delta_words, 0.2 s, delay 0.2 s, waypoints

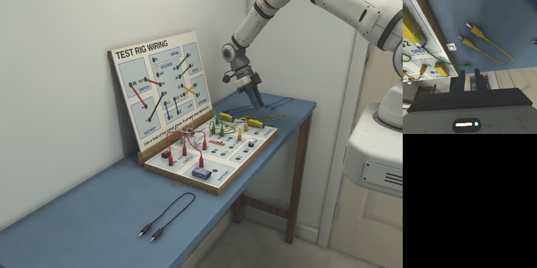R 217 448 1205, 44 85 -30, 56 0 83, 22. Base. Camera 1346, 0 43 90, 100 0 0

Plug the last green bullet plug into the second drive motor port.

R right 8 down 6 near 10 ccw 9 B501500500
